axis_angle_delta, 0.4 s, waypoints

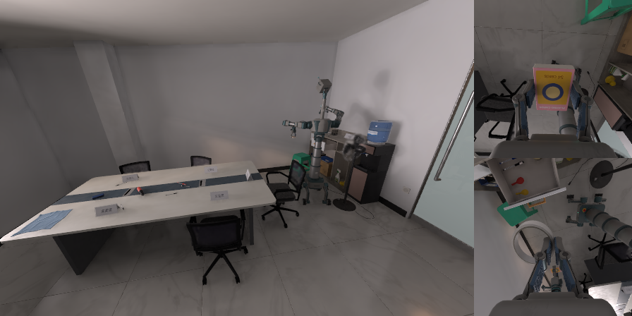R 503 -190 573, -1 0 -100, -100 0 1, 6. L 497 277 260, 0 0 -100, 26 -97 0, 59. Base. Camera -2557 1005 1026, 93 12 -36, 10 -99 -6

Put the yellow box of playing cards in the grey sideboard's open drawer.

right position: -0.1 -0.1 0.0; rotation: 0.86 -0.51 -0.03 0.1; gripper: 0.0
left position: -0.1 0.0 0.1; rotation: 0.36 -0.93 0.00 0.1; gripper: 5.0
base: 7.1 -0.6 -2.0
